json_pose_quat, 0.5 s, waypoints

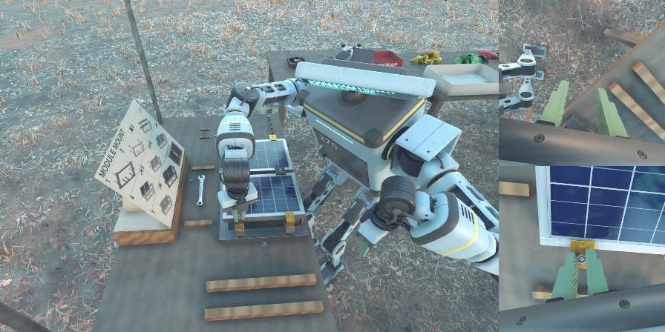R 578 12 930, 0 0 -100, -98 22 0, 12. L 364 331 989, 1 0 -100, 100 1 1, 34. Base. Camera 840 460 1643, -41 -60 -69, -82 57 0
{"right": {"position": [0.578, 0.012, 0.930], "rotation": [0.001, -0.626, 0.780, 0.001], "gripper": 0.012}, "left": {"position": [0.364, 0.331, 0.989], "rotation": [0.006, 0.705, 0.709, 0.003], "gripper": 0.034}, "base": [0.000, 0.000, 0.000]}

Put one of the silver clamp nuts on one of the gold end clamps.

{"right": {"position": [0.578, 0.011, 0.928], "rotation": [0.002, -0.860, 0.510, 0.001], "gripper": 0.023}, "left": {"position": [0.365, 0.331, 0.989], "rotation": [0.005, 0.704, 0.710, 0.003]}}
